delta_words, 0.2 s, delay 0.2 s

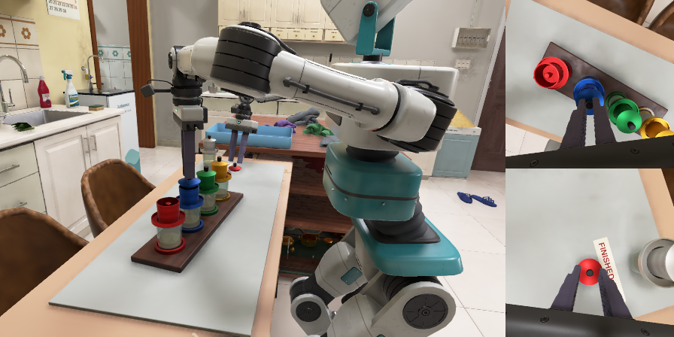R -55 388 1241, -14 97 -22, -84 0 55, 33. L -146 266 732, 0 100 0, -37 0 93, 12. Base. Camera 439, 1 32 95, 100 -4 0

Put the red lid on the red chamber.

R down 10 tipaway 0 close 21 L down 12 near 1 tipaway 0 open 13 B500500500
